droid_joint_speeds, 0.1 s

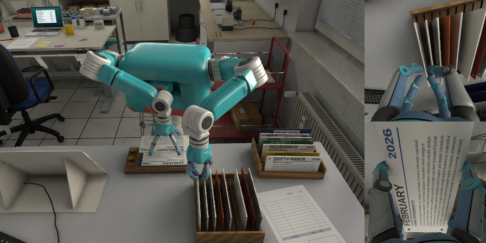R joints 119 15 -99 90 -65 64 124, 374 70 841, 0 0 -100, -82 57 0, 126, tips 0 -82 118, 82 0 118, 0 82 117, -81 0 118. L joints 111 50 -105 70 -66 76 173, 598 245 919, 9 4 -99, -71 70 -4, 17, tips 0 15 123, 15 0 123, 0 -15 123, -16 0 124. Torso joints 321. Base. Camera 1230 325 1583, -80 -17 -57, -19 98 -2

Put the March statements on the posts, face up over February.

[0.01, 0.00, 0.02, -0.04, 0.02, 0.04, -0.03, 0.00, 0.000, 0.000, 0.000, 0.000, 0.000, 0.000, 0.000, -0.010, 0.001, 0.000, 0.000, 0.000, -0.09, -0.44, -0.53, -0.79, 0.81, 0.00, -0.07, 0.86, 0.000, 0.000, 0.000, 0.000, 0.000, 0.000, 0.000, 0.000, 0.000, 0.000, 0.000, 0.000, -0.013, 0.000, 0.000, 0.00]
